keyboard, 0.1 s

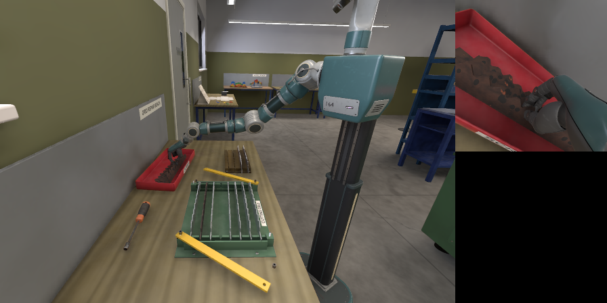R -280 512 1066, 0 100 1, -100 0 6, 0, tips 15 45 122, 24 56 125, 6 56 125, -10 43 56, -22 41 51. Base. Camera 553, 1 38 93, 100 -2 0

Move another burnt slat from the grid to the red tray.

-
